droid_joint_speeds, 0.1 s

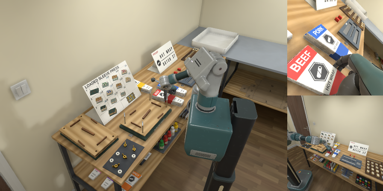R joints 93 101 -124 103 -133 78 -56, 272 -607 39, -1 0 -100, -29 -96 0, 67, tips 15 6 124, 23 89 125, 6 87 125, -10 40 65, -22 39 59. Torso joints 713. Base. Camera 128 706 1062, 20 -77 -61, -97 -24 0

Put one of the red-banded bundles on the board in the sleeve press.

[0.00, 0.02, 0.02, 0.01, 0.00, 0.01, -0.02, 0.47, -0.001, 0.023, -0.004, -0.004, -0.015, -0.001, 0.000, -0.023, -0.003, 0.000, 0.000, -0.016, 0.005, 0.005, -0.014, 0.000, 0.000, 0.000, 0.00]
